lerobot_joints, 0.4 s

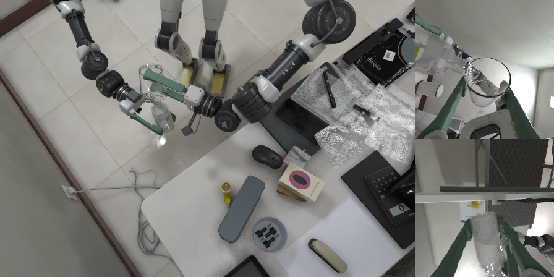R joints 57 12 -55 63 -19 26 9, 598 100 28, 36 93 -4, -92 35 -17, 49. L joints 76 38 -68 79 -36 57 -54, 528 71 180, -17 -98 6, 10 4 99, 71. Torso joints 405. Camera 906 405 985, -29 -15 -94, -28 96 -7
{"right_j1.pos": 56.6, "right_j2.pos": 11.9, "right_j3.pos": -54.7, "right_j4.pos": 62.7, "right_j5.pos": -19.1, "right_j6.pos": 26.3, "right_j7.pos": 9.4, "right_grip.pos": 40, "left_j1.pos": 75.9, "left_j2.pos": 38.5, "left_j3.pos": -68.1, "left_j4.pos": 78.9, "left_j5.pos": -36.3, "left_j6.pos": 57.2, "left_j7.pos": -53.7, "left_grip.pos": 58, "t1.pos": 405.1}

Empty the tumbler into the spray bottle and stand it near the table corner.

{"right_j1.pos": 56.5, "right_j2.pos": 11.9, "right_j3.pos": -54.7, "right_j4.pos": 62.8, "right_j5.pos": -19.1, "right_j6.pos": 26.2, "right_j7.pos": 9.5, "right_grip.pos": 37, "left_j1.pos": 80.2, "left_j2.pos": 43.5, "left_j3.pos": -72.3, "left_j4.pos": 91.0, "left_j5.pos": -34.6, "left_j6.pos": 42.5, "left_j7.pos": -64.5, "left_grip.pos": 56, "t1.pos": 405.2}
